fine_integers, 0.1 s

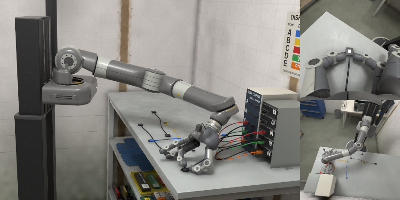R 578 -362 11, -52 -39 -76, -71 69 13, 16, tips 0 -22 158, 30 114 166, 0 17 160, -30 116 165. Base. Camera 431 -1663 613, 0 97 -26, 100 1 5
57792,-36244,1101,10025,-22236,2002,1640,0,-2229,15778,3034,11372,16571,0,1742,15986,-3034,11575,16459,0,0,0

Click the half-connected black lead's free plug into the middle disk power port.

57830,-36338,969,10009,-22252,2109,164,0,-1578,15382,3034,10577,17068,0,691,15386,-3034,10893,16919,4,0,1
